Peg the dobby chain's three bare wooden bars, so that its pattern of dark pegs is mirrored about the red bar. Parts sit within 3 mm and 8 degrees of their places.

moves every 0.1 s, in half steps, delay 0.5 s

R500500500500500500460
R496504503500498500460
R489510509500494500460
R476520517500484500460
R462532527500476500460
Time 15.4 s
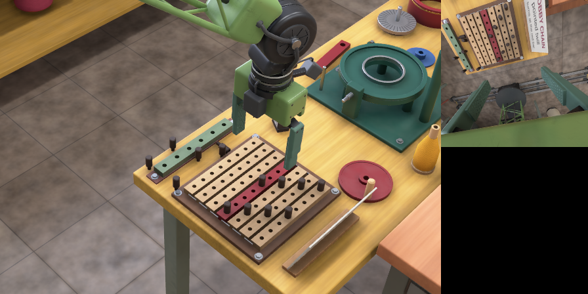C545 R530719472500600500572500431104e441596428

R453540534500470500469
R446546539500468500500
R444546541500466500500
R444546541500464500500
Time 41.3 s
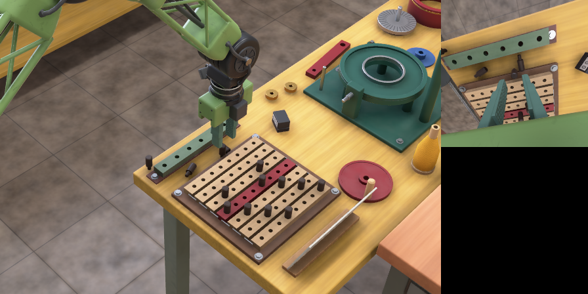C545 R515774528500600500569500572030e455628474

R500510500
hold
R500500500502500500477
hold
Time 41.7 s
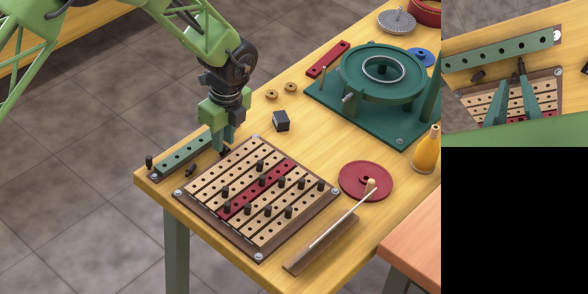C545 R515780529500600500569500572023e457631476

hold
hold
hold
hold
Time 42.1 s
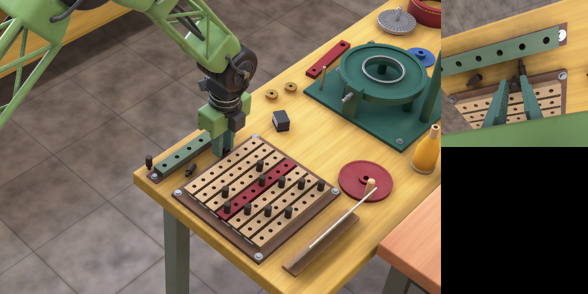C545 R515783529500600500569500572023e458633477

hold
hold
R500488500
R500472500
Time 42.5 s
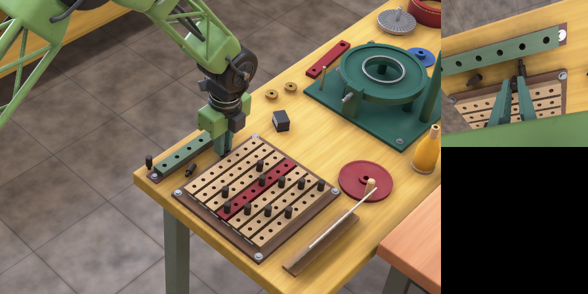C545 R515783529500600500569500572013e458633477

R498450500
R502436500
R513438496
R529456492
R552478487
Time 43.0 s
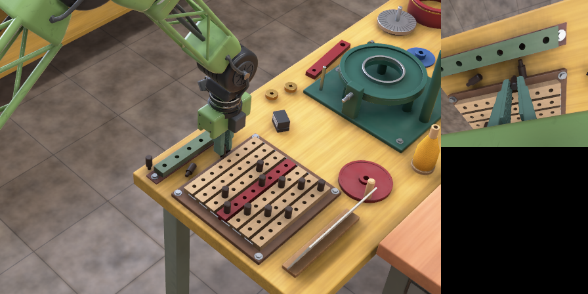C545 R515782529500600500569500572012e458632477

R569494483
R567512484
R548522488
R527526491
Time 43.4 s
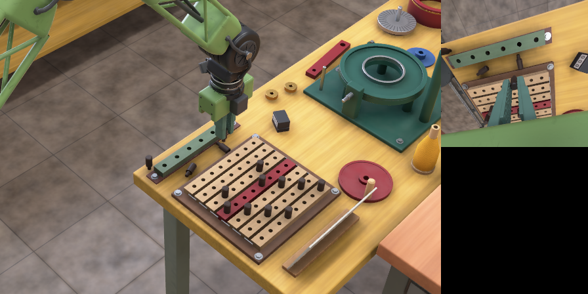C545 R516769528500600501569499572012e454626472

R510524497
R502516500
R498506500
hold
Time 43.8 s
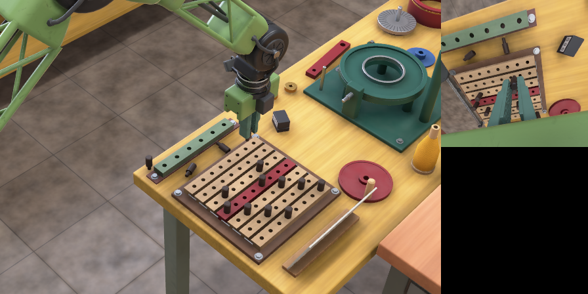C545 R529767525500600500570500572012e461629469

R500500500
R500502500
R502512500
R502520500
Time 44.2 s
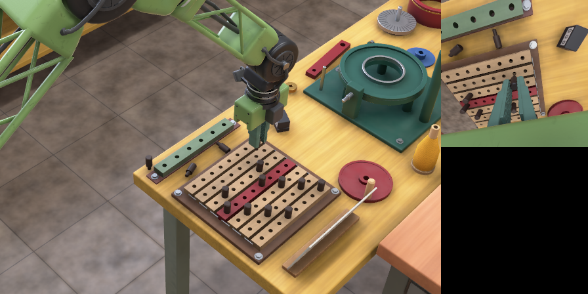C545 R533772524500600500569500572012e464633470

R502524500
R500520500
R502520500
R500516500
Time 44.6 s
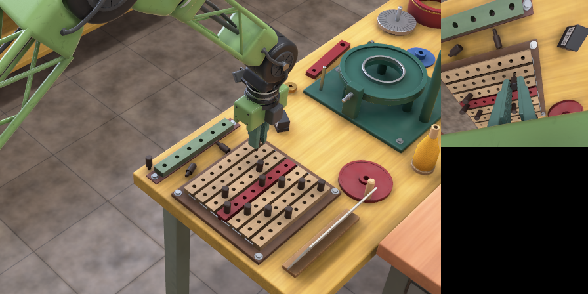C545 R532772524500600500569500572012e464633470

R500516500
hold
hold
R500518500
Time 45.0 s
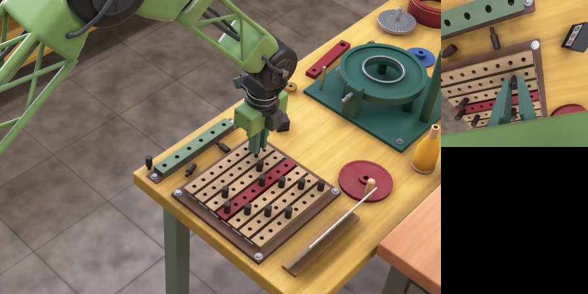C545 R533777524500600500569500572012e466635471

R500522500
R500524500
R500524500
R500514500
R500504500498500502510
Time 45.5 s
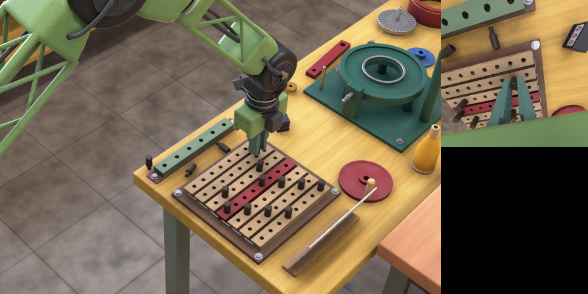C545 R533778524500600501569499572012e466636471

R500502500
R500500500500500500500
hold
R500496500
R500490500
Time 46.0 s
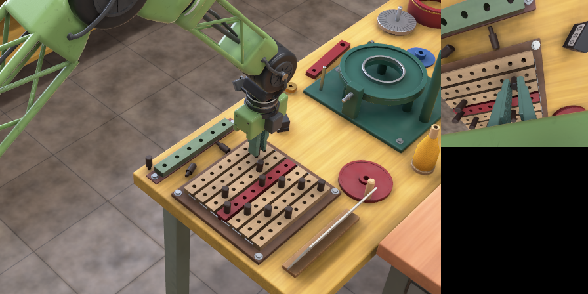C545 R533778524500600501569499572012e466636472

R498480500
R498476500
R500476500
R500484500
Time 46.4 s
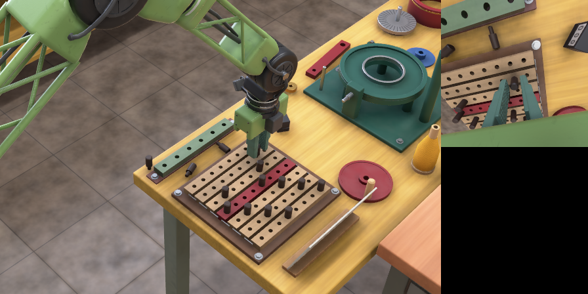C545 R533778524500600500569500572023e466636472

hold
hold
R500502500500500500477
hold
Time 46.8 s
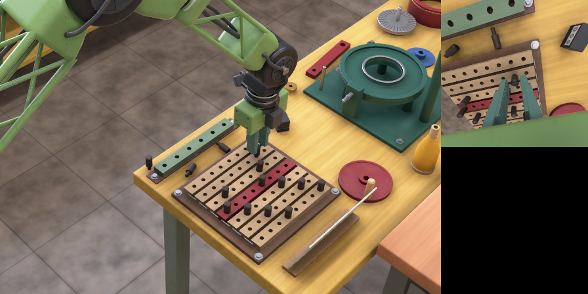C545 R533775524500600500569500572023e465634471

hold
hold
hold
hold
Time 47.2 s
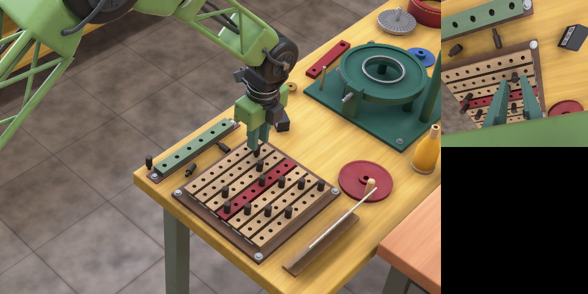C545 R533772524500600500569500572023e464633470

R500504500
R500512500
R500516500
R500514500
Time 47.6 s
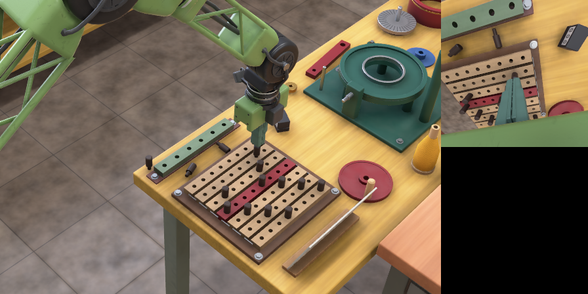C545 R533773524500600500569500572000e464633470

R500510500
R500512500
R500516500
R500522500
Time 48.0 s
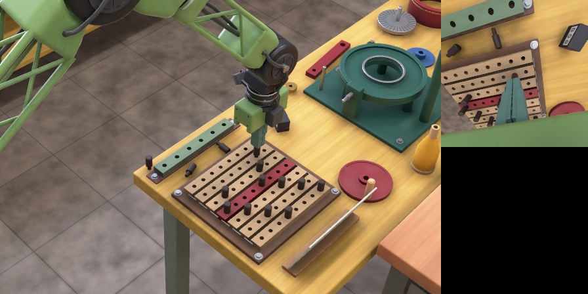C545 R533774524500600500569500572000e465634471

R500526500
R500530500
R500534500
R500536500
R500540500
R500544500
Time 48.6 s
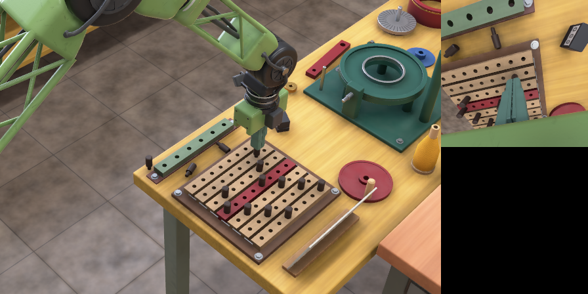C545 R533775524500600500569500572000e465635471

R500544500
hold
hold
R500526500500500502524
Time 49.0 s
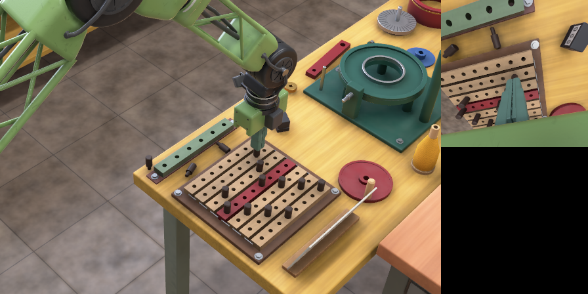C545 R533776524500600500569499572000e466635471

R498512500
R496488499
R490468499
R472464498
R450472496
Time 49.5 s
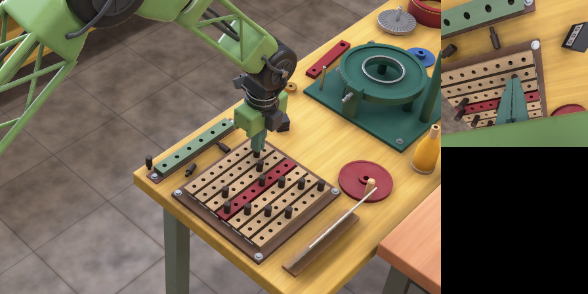C545 R533777524500600500569500572000e466636471

R428490495
R412496491
R405498490
R404500492
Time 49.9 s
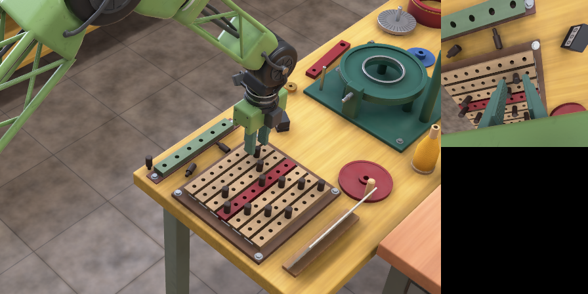C545 R532773524499600500569500572030e464633470

R403502489
R403500489
R405500490
R410502492
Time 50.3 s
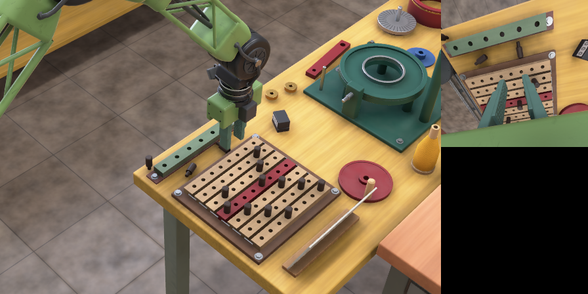C545 R517770523500600500569500572030e455624469

R426506492
R446514495
R470522496
R488522498
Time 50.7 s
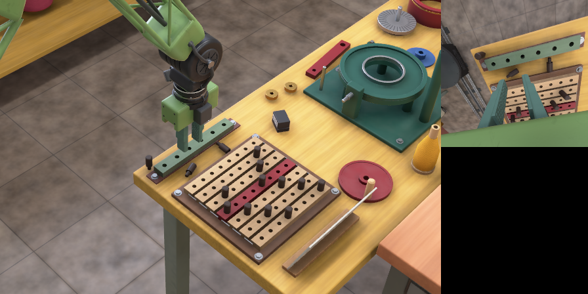C545 R495770520500600500569500572030e443616469

R498514500
hold
R500500500
hold
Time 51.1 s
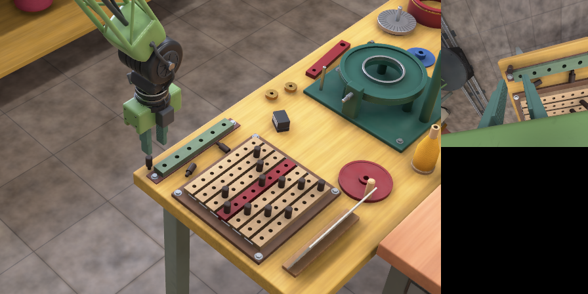C545 R479771518500600500569500572030e435612471

hold
hold
hold
hold
